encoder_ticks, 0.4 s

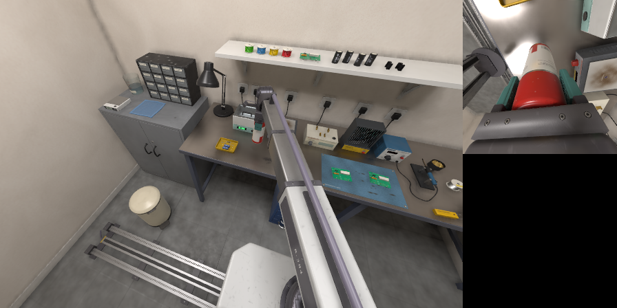R joints -21 183 182 0 -90 -67, 762 279 218, 0 0 -100, 100 -2 0, 65. Torso joints 782. Base. Camera 28 195 808, 61 21 -76, 32 -95 0
1805,183,182,2049,1024,1282,65,782,0,0,2048

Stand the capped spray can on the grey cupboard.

1778,176,175,2049,1024,1309,56,782,0,0,2048
